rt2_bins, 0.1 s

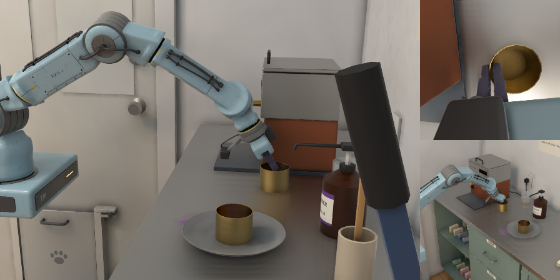R 788 -22 49, 52 9 -85, 16 -99 0, 6. Camera 775 -1236 456, -12 95 -28, 99 12 1

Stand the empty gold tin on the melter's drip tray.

0 128 128 128 128 128 128 255
